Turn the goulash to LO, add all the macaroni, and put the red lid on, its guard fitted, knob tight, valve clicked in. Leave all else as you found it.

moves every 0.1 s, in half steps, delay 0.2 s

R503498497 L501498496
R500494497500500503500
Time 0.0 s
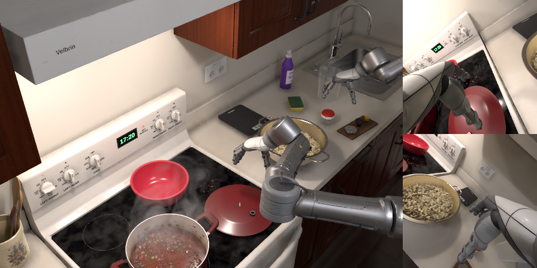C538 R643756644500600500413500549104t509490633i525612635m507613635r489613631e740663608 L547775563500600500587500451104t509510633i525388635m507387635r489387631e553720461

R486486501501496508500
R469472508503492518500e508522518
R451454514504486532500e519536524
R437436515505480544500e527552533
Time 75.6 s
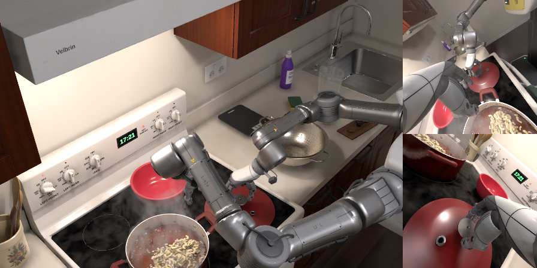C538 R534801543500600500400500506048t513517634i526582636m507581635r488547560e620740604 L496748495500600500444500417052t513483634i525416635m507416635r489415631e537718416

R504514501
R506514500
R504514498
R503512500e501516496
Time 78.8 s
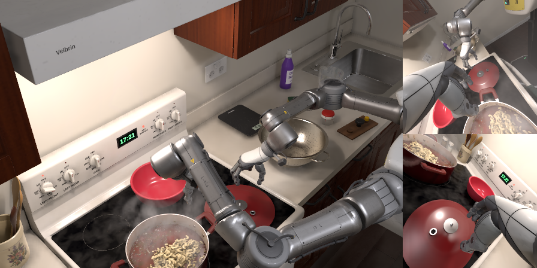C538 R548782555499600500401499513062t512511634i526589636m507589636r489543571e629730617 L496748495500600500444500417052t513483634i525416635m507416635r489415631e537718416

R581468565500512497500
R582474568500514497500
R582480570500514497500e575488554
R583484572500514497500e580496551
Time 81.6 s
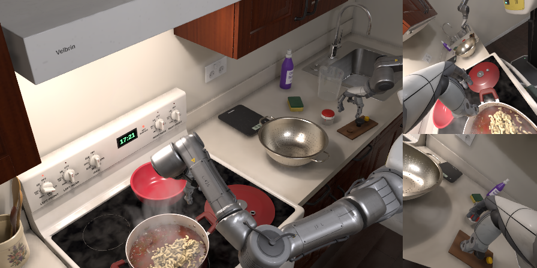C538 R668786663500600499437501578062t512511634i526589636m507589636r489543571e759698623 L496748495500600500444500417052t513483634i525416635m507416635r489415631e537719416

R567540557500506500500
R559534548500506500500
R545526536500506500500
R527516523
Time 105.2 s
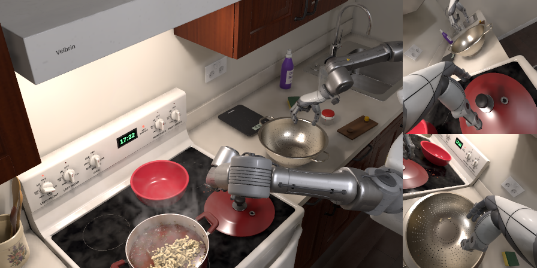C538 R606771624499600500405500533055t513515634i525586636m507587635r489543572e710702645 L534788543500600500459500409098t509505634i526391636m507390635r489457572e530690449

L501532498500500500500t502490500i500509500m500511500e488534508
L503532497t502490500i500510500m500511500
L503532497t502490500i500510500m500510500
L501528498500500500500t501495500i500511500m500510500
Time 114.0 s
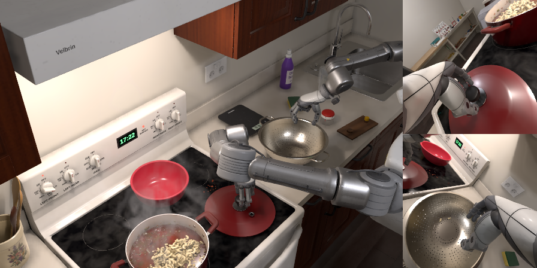C538 R606771625499600500405500533055t513515634i525586636m507587635r489543572e710702645 L534799543500600500446500584050t513482634i526416635m506416635r489456571e525716491

L500500497500398500500e490514441
L500500497501398498500
L500498497503398500500
L501498496504400501500
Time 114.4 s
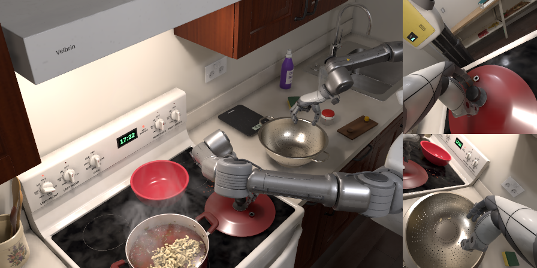C538 R605771625499600500405500533055t513515634i525586636m507587635r489543572e710702645 L534799543499600499405500532050t513482634i526416635m506416635r489456571e523720477

L501498496503400500500
L503498497503398500500
L501498498503398500500
L501498498503398503500
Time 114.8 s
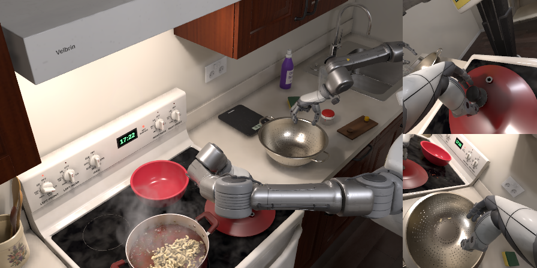C538 R605771624499600500405500533055t513515634i525586636m507587635r489543572e710702645 L534799543500600498414499449050t513482634i526416635m506416635r489456571e523719458

L503500497503400503500e515460436
L504496498504430501500
L504494498504470501500
hold
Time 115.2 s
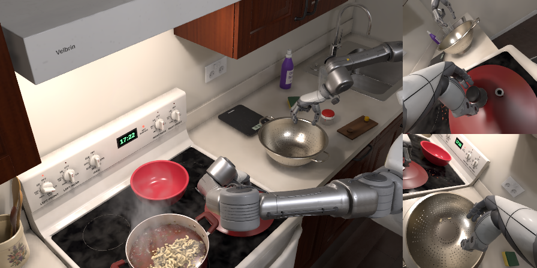C538 R606771624499600500405500533055t513515634i525586636m507587635r489543572e710702645 L534799543500600499457499410050t513482634i526416635m506416635r489456571e525711445

hold
Li500501500m500501500
Lt501496500i500504500m500504500
Lt501495500i500505500m500505500
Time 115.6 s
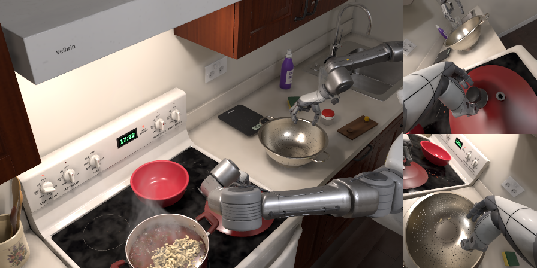C538 R605771625500600500405500533055t513515634i525586636m507587635r489543572e710702645 L534799542500600500459500409050t513482634i526417635m506416635r489456571e526711444

L503498500i500505500m500505500
Lt501496500i500505500m500505500
Lt501496500i500505500m500505500
Li500505500m500505500
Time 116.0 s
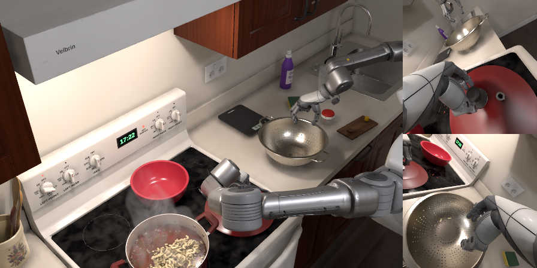C538 R605771624500600500405500533055t513515634i525586636m507587635r489543572e710702645 L534799542500600500459500409037t514477634i526424635m506424635r489456571e526711444

Lt500501500i500505500m500505500
Li500500499m500505500
Lt500497499i500502499m500501499
Lt501487498i499505499m500503498r500500498
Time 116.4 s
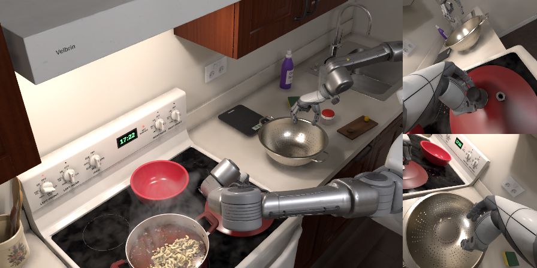C538 R605771624500600500405500533055t513515634i525586636m507587635r489543572e710702645 L534799543500600500459500409035t514478634i526426636m506428636r489456571e526711444

Lt502482497i499508499m500505498r500500497
L501498498500502500500t501485497i499507499r500500497
L503500500500530500500t501485497i499508498m500506498r500500497
L503500500500572500500t501485497r500500497
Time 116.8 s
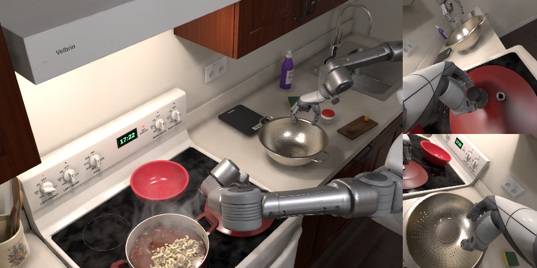C538 R605771624500600500405500533055t513515634i525586636m507587635r489543572e710702645 L534799542500600500456500410032t514475634i526426636m506428635r489456568e526711444

L503500500500596500500t501484496i499509497m500507497r500500497
L500500500500602500500t501482495i498510497m500508497r500499497
L501500498499602502500t501479495i498511497r500499497
L503500500499602502500t501480495i498512497m500509497r500499497e492510601
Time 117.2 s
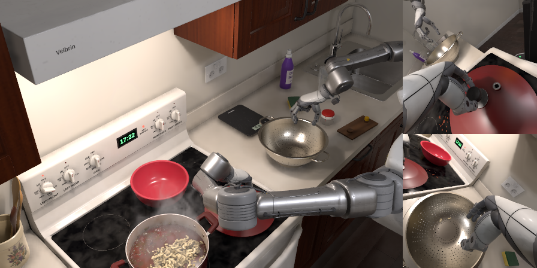C538 R605771625500600500405500533055t513515634i525586636m507587635r489543572e710702645 L534799542500600501408500460031t514475634i526426635m506428635r489456564e523719455

L503500500497602500500t501480495r500499497
L501500498499604502500t501480495
L501500498499604502500t501480495r500499499
L500500500497602503500t501480495r500499499
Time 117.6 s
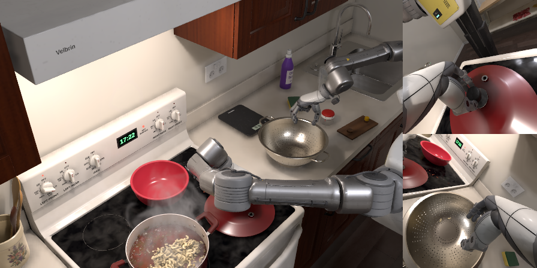C538 R606771625500600500405500533055t513515634i525586636m507587635r489543572e710701645 L534799542500600501406500535031t514474634i526426635m506428635r489455561e522720474

L500500500497602503500t501480495
L501500498499602502500t501480495e515476568
L501500498499604502500t501480495
L501500498500604503500t501480495
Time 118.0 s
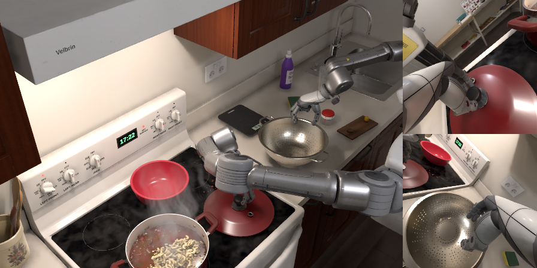C538 R606771625500600500405500533055t513515634i525586636m507587635r489543572e710702645 L534799542501600501457500590031t514474634i526426635m506429635r489454560e525717489

L500500500500604503500t501480495
L498500499500602503500t501480495
L500500497499602502500t501480495
L501500498499604502500t501480495m500508497
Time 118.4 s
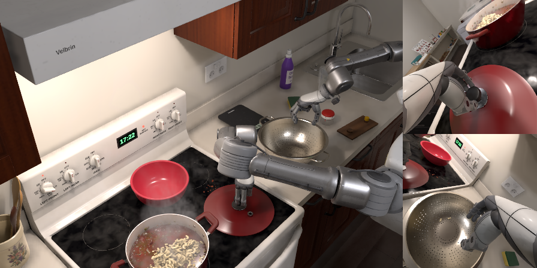C538 R606771625499600500405500533055t513515634i525586636m507587635r489543572e710702645 L534799542501600501532499595031t514475634i526426635m506429635r489454560e527710494

L501500498502604501500t501480495e503460487
L501500498502604501500t501480495
L501500498500602500500t501480495
L501498498500602500500t501480495
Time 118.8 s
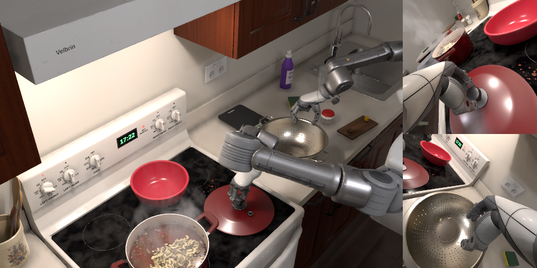C538 R606771625499600500405500533055t513515634i525586636m507587635r489543572e710702645 L534799543500600500590499544031t514474634i526426635m506429635r489454560e527702491

L500500497502602501500t500480495
L501500496502602501500t500480495e497474421
L503498497500602500500t500480495
L503500497501604498500t500480495
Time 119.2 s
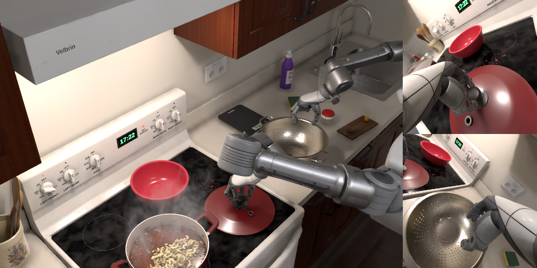C538 R606771625499600500405500533055t513515634i525586636m507587635r489543572e710702645 L534799543500600499595500470031t514474634i526426635m506429635r489454560e526696477

L501500496501604498500t500480495e509478418
L502500494501602498500t500480495
L501500496501572498500t500480495
L500498497503530500500t500480495
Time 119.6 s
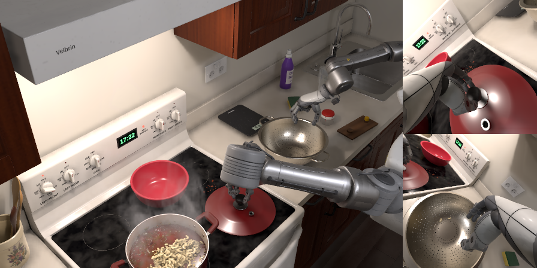C538 R606771624499600500405500533055t513515634i525586636m507587635r489543572e710702645 L534799543500600499555499417031t514474634i526426635m506429635r489454560e528690460

Lt500480495
Lt500484496i499510497m500506498
Lt499488498i499508499m500504499
Lt500494499i500504499m500502499
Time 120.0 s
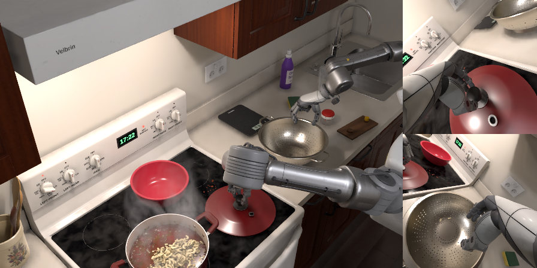C538 R605771625500600500405500533055t513515634i525586636m507587635r489543572e710702645 L534799543500600500544500410031t514475634i526426635m506429635r489454560e529689458

Lt500499500i499500500m500501500
Lt500500499m500499500
Lt500501500i500499500
Li500499500m500499500
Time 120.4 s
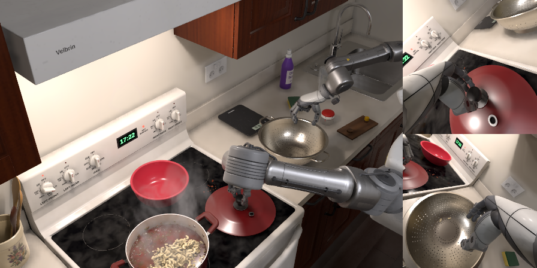C538 R606771625499600500405500533055t513515634i525586636m507587635r489543572e710702645 L534799543500600500544500410034t514476634i526425635m506427635r489454560e529689458

Lt500501500i500498500m500498500
Lt499505500i500494500m500493500r500501502
Lt499506500i500493500m500490500r500501505
Lr500503507
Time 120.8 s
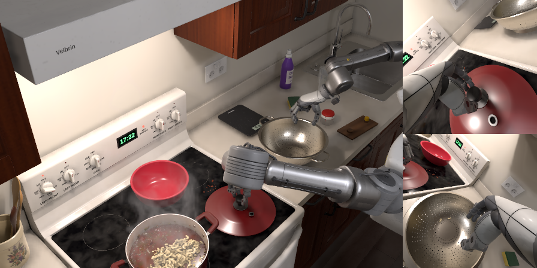C538 R605771624500600500405500533055t513515634i525586636m507587635r489543572e710702645 L534799542500600500544500410042t514480634i526420635m506422635r489454561e529689458

Lt500501500r500502507
Lr500501506
hold
L503500500500470500500e492514512
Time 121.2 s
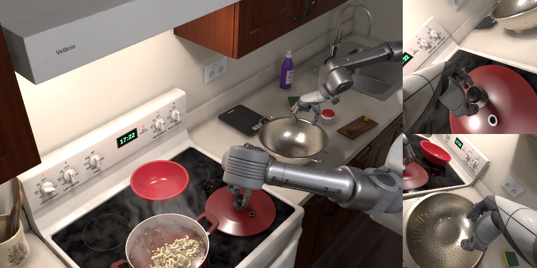C538 R605771625500600500405500533055t513515634i525586636m507587635r489543572e710702645 L534799542500600500544500410049t513482634i526417635m507416635r489457569e529689458

L503500500500428500500
L501498498500404500500e488530563
L501498498500398500500
L503498500499396502500
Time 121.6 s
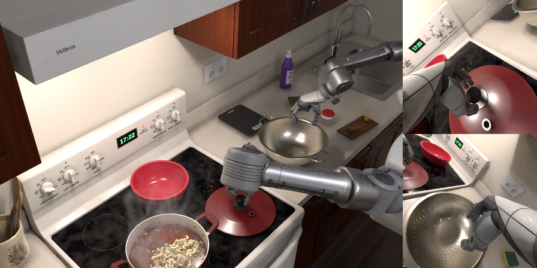C538 R605771624500600500405500533055t513515634i525586636m507587635r489543572e710702645 L534799542501600500584499445049t513482634i526417635m506416635r489456571e527693464

L503500500499396502500
L503500500499398502500e504528596
L501498498499398502500
L503498497497398500500
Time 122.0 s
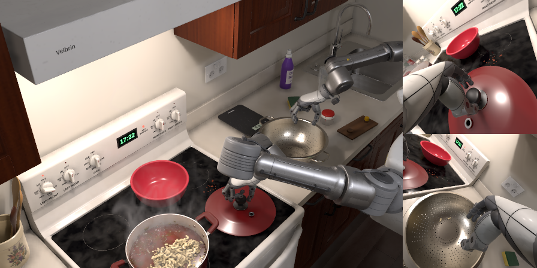C538 R605771625500600500405500533055t513515634i525586636m507587635r489543572e710702645 L534799543501600501599499510049t513482634i526417635m506416635r489456571e526699482

L503500497497398500500
L501500498499398502500
L501500496500398500500
L503500497500398500500e500536518
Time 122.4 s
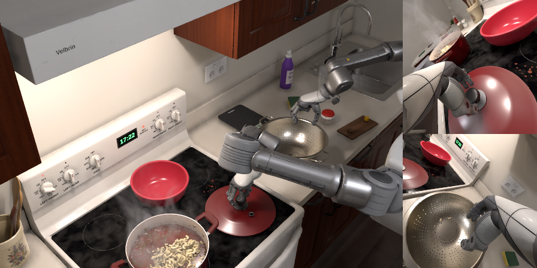C538 R606771625499600500405500533055t513515634i525586636m507587635r489543572e710702645 L534799543500600501564500577049t513482634i526417635m506416635r489456571e527707493

L500500497500398500500
L500500497501400498500
L500498497501400498500
L500498497501400498500
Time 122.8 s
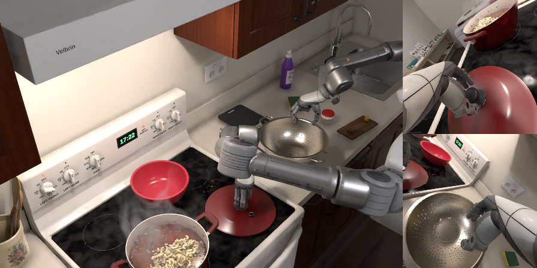C538 R606771625499600500405500533055t513515634i525586636m507587635r489543572e710702645 L534799543499600500482500598049t513482634i526417635m506416635r489456571e526714493

L501500496501400498500
L501500496500398500500
L500500497502398501500e490514438
L500500497503400500500
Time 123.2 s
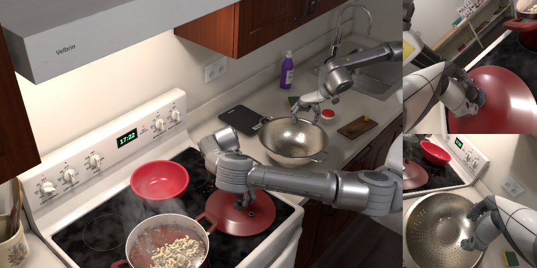C538 R606771625499600500405500533055t513515634i525586636m507587635r489543572e710702645 L534799543499600499424500566049t513482634i526417635m506416635r489456571e523721484

L501498496503398500500
L501498496503398500500
L501498496503400500500
L501498498503398500500
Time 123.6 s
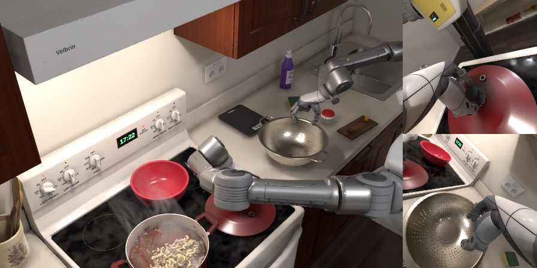C538 R605771625499600500405500533055t513515634i525586636m507587635r489543572e710702645 L534799543499600498400499494049t513482634i526417635m506416635r489456571e522722467

L501498498504398501500e511478417
L503498497504400501500
L503498497503400503500
L504498498503430500500
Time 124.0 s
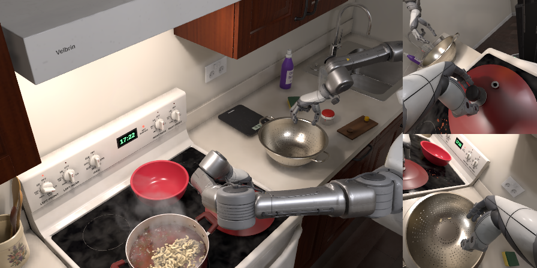C538 R605771624500600500405500533055t513515634i525586636m507587635r489543572e710701645 L534799543500600498432499426049t513482634i526417635m506416635r489456571e524717449

L504496498504472501500
hold
L503498500502500501500
hold
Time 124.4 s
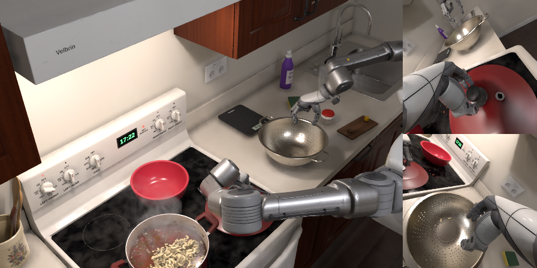C538 R605771624500600500405500533055t513515634i525586636m507587635r489543572e710701645 L534799542500600499459499409049t513482634i526417635m506416635r489456571e526713444

Lt500499500i500501500m500501500
Lt501496500i500504500m500504500
Lt501495500i500505500m500505500
Li500505500m500505500
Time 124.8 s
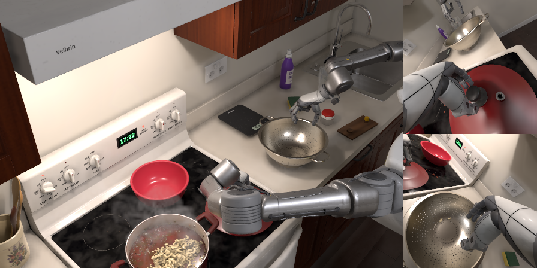C538 R605771624500600500405500533055t513515634i525586636m507587635r489543572e710701645 L534799542500600500459500409044t514480634i526419635m506419635r489456571e526713443

Lt501496500i500505500m500505500
Li500501500m500505500
Lt500497500m500505500
Lt500497500m500505500
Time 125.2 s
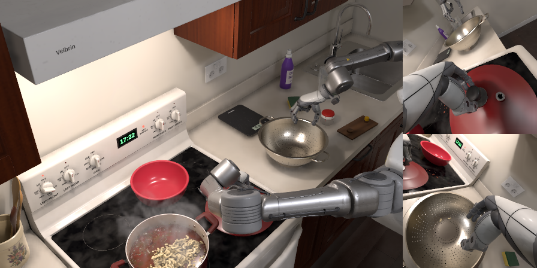C538 R605771625500600500405500533055t513515634i525586636m507587635r489543572e710701645 L534799543500600500459500409036t514475634i526422636m506425635r489456571e526713443

Lt501496500m501500500
Li499503499m500503498
Lt501489497i499507498m500507497r500500498
Lt501481495i499511498m499511496r500500497
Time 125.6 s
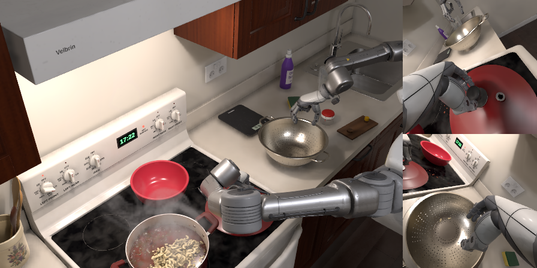C538 R605771624500600500405500533055t513515634i525586636m507587635r489543572e710701645 L534799543500600500459500409034t515474634i526423635m507425635r489456571e526713443

L501498498500502500500t501484496i499509499m500509497r500500497
L503500497500530500500t501487497i499507499m500507498r500500497
L503500497500572500500t500487497r500500497
L503500500498596499500t501485496i499508498m500508497r500499497
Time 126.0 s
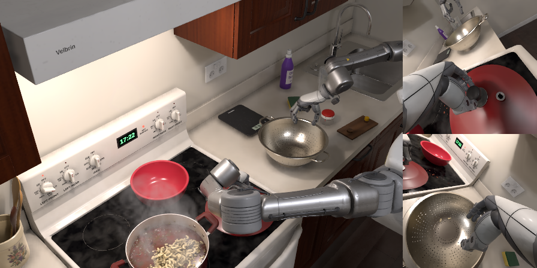C538 R606771624499600500405500533055t513515634i525586636m507587635r489543572e710701645 L534799542500600500444500417032t515473634i526424635m506427635r489456567e525714444

L502500501500602500500t501483495i499509498m500509497r500499497
L502500501499602502500t501481495i499510498r500499497
L501500498499602502500t501481495m500510497r500499497
L501500498499602502500t501481495e498502604
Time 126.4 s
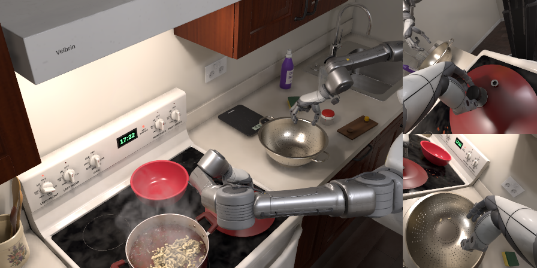C538 R605771624500600500405500533055t513515634i525586636m507587635r489543572e710701645 L534799542500600500405500469031t515472634i526424635m507427635r489455563e522721459

L501500498499604502500t501481495r500499498
L501500498497604503500t501481495r500499499
L501500498497602503500t501481495
L498500499497602503500t501481495
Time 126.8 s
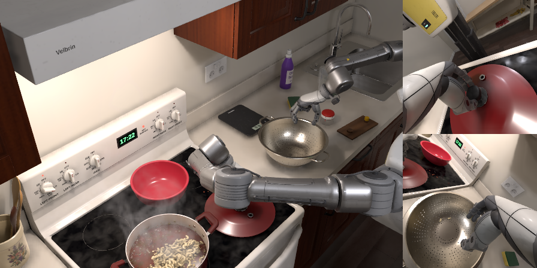C538 R606771625500600500405500533055t513515634i525586636m507587635r489543572e710701645 L534799542500600501410500544031t515472634i526424635m507427635r489454561e523721478

L498500499499604502500t501481495
L500500500499602502500t501481495
L501500498500602503500t501481495
L501500498500602503500t501481495e511468530
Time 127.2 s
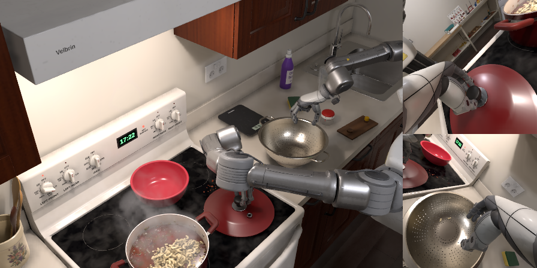C538 R606771625500600500405500533055t513515634i525586636m507587635r489543572e710701645 L534799542501600501476500597031t515472634i526424635m507427635r489454560e525718491

L500500500500604503500t500481495
L500498500500604503500t500481495
L500500500500604503500t500481495
L498500499500602500500t500481495e503458487
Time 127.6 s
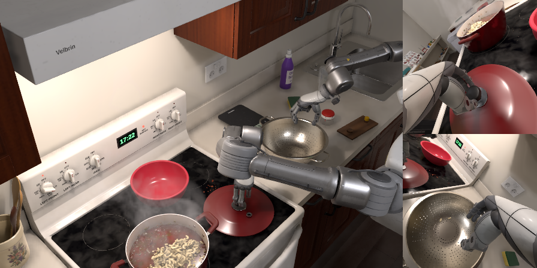C538 R606771625499600500405500533055t513515634i525586636m507587635r489543572e710702645 L534799542500600501542499591031t515472634i526424635m507427635r489454560e526710494

L500498497500602500500t500481495
L501500498502602501500t500481495m500509497
L501500498500602500500t500481495
L501498498500600500500t500481495
